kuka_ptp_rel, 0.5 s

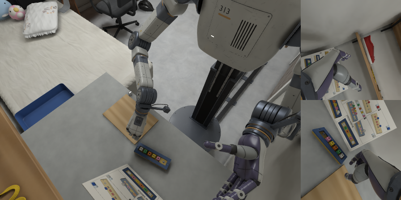R joints 21 34 -53 105 9 -62 29, 495 -127 862, 9 -17 -98, 89 45 0, 19, tips 15 23 125, 15 71 126, 6 43 74, -10 40 66, -22 39 59. L joints 3 19 -9 142 -7 -57 131, 525 191 1257, 79 -59 14, -61 -75 26, 96, tips 15 12 123, 21 -106 124, 4 -106 125, -13 -107 122, -28 -104 102. Torso joints 838. Base. Camera 652 135 1642, -37 -38 -85, -68 73 -3

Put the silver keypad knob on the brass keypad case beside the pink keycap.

R: PTP_REL {A1 -6.30, A2 13.43, A3 -3.37, A4 9.07, A5 -9.15, A6 8.84, A7 -6.78}
R: GRIP(19.0)
